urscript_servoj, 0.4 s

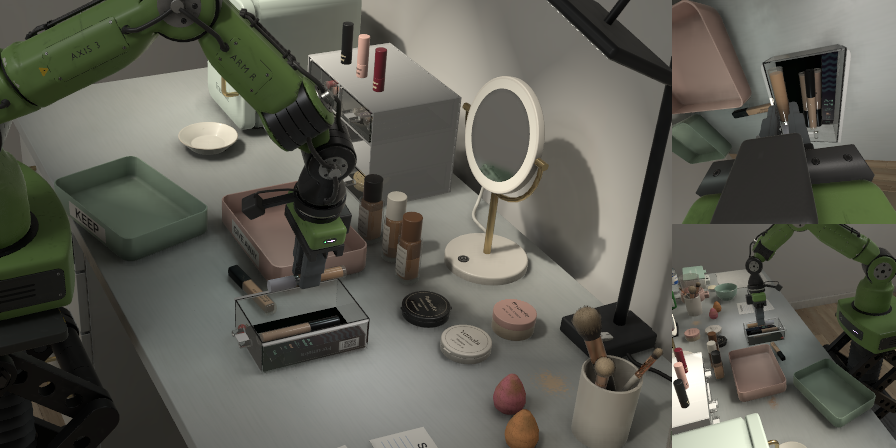R joints 22 53 -15 91 -30 39 -11, 427 -156 95, 1 22 -98, -4 -98 -22, 16. Torso joints 212. Camera -147 -1313 968, 40 75 -52, 90 -44 5
servoj([0.3829, 0.9238, -0.2663, 1.5951, -0.5282, 0.6781, -0.1840])
rq_move(210)
set_torso([0.212])

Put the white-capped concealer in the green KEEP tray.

servoj([0.2868, 0.8579, -0.3060, 1.7419, -0.5248, 0.5952, -0.1603])
rq_move(255)
